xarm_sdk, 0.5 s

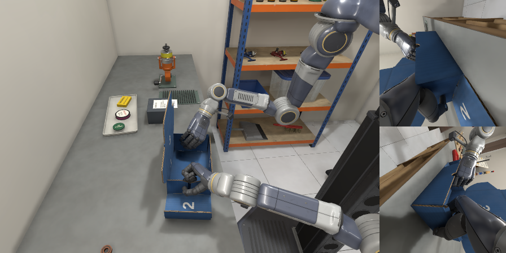R 526 -92 36, 57 -1 -82, -2 100 -2, 18, tips 17 19 127, 20 53 124, 4 51 123, -12 50 119, -26 52 107. L 534 101 29, 81 9 -58, -11 99 -1, 0, tips 15 -34 107, 20 -48 107, 7 -46 61, -10 -42 56, -22 -42 51. Base. Camera 487 531 616, 4 -79 -61, -100 -6 1
right.set_servo_cartesian([526.1, -91.6, 35.7, -178.3, 35.0, -178.0])
right.set_gripper_position(155)
right.move_thumb(16.9, 19.2, 127.0)
right.move_index(19.9, 53.0, 124.1)
right.move_middle(4.0, 50.5, 122.6)
right.move_ring(-12.0, 49.8, 118.6)
right.move_little(-26.0, 52.3, 107.1)
left.set_servo_cartesian([533.7, 100.8, 28.9, -179.0, 54.8, -172.7])
left.set_gripper_position(0)
left.move_thumb(14.6, -34.3, 107.2)
left.move_index(19.7, -48.2, 106.8)
left.move_middle(6.7, -46.3, 61.0)
left.move_ring(-9.9, -42.3, 56.2)
left.move_little(-21.9, -42.1, 50.9)
base.move(0.0, 0.0, 0.0)

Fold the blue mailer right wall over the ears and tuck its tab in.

right.set_servo_cartesian([530.0, -96.9, 31.8, -179.3, 36.8, -178.6])
right.set_gripper_position(7)
right.move_thumb(15.9, 44.2, 122.1)
right.move_index(21.6, 52.6, 124.0)
right.move_middle(4.4, 52.9, 124.3)
right.move_ring(-12.0, 49.8, 121.6)
right.move_little(-27.0, 52.3, 109.1)
left.set_servo_cartesian([535.4, 98.4, 17.8, -178.8, 55.6, -173.1])
left.move_thumb(18.6, -48.1, 99.2)
left.move_index(21.5, -37.7, 99.2)
left.move_middle(6.5, -45.3, 63.1)
left.move_ring(-10.0, -42.5, 56.2)
left.move_little(-21.5, -42.2, 50.8)
base.move(0.0, -0.1, 0.0)
